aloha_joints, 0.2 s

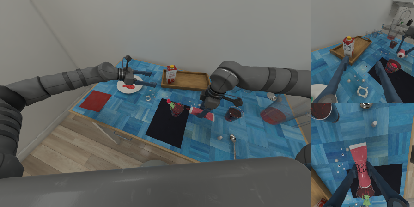R joints 93 67 -100 136 -126 101 -29, 359 -267 86, 0 0 -100, -92 39 0, 19. L joints 78 43 -93 99 -59 27 -60, 578 -14 146, 21 -89 -41, -97 -23 0, 89. Camera 93 -5 567, 58 -4 -81, -7 -100 0
[1.366, 0.748, -1.617, 1.736, -1.034, 0.472, -1.051, 0.71, 1.627, 1.167, -1.742, 2.375, -2.192, 1.769, -0.508, 0.15]

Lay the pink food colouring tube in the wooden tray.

[1.366, 0.748, -1.617, 1.736, -1.034, 0.472, -1.051, 0.71, 1.644, 1.163, -1.733, 2.360, -2.175, 1.784, -0.527, 0.15]
